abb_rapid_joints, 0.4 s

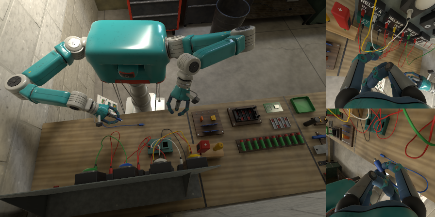R joints 79 57 -65 121 -83 53 13, 392 -46 1041, 7 64 -77, -38 -70 -61, 0, tips 0 22 80, 13 0 124, 0 -7 98, -9 0 122. L joints 126 90 -93 129 -81 66 50, 424 249 1193, 58 -18 -80, 76 -24 60, 0, tips 0 -22 80, 15 0 123, 0 8 97, -15 0 123. Torso joints 442. Base. Camera 712 187 1860, -42 1 -91, 0 100 1
T_ROB_R: MoveAbsJ [79.5,57.2,-64.6,121.1,-82.9,53.1,13.2], vmax, fine, tool0;
T_ROB_R: g_MoveTo 0.0;
T_ROB_R: Set_thumb [0.0,22.2,79.9];
T_ROB_R: Set_index [12.9,0.0,124.1];
T_ROB_R: Set_middle [0.0,-7.5,97.7];
T_ROB_R: Set_ring [-9.3,0.0,122.2];
T_ROB_L: MoveAbsJ [126.1,90.0,-92.7,129.0,-81.5,66.1,50.3], vmax, fine, tool0;
T_ROB_L: g_MoveTo 0.0;
T_ROB_L: Set_thumb [0.0,-22.1,79.8];
T_ROB_L: Set_index [15.1,0.0,122.9];
T_ROB_L: Set_middle [0.0,7.7,97.5];
T_ROB_L: Set_ring [-15.2,0.0,122.7];
Set_torso [441.9];
Set_base [0.0,0.0,0.0];

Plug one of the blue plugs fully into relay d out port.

T_ROB_R: MoveAbsJ [78.9,63.1,-62.9,120.1,-83.6,51.2,24.7], vmax, fine, tool0;
T_ROB_R: Set_thumb [0.0,23.6,85.4];
T_ROB_R: Set_index [1.3,1.0,118.6];
T_ROB_R: Set_middle [0.0,-17.3,86.9];
T_ROB_R: Set_ring [1.7,0.0,116.2];
T_ROB_L: MoveAbsJ [126.3,89.9,-92.6,128.8,-81.3,66.4,50.1], vmax, fine, tool0;
T_ROB_L: Set_thumb [0.0,-23.4,85.1];
T_ROB_L: Set_index [15.0,0.0,123.0];
T_ROB_L: Set_middle [0.0,16.7,86.7];
T_ROB_L: Set_ring [-15.0,0.0,122.7];
Set_torso [440.5];
Set_base [0.1,0.0,0.0];
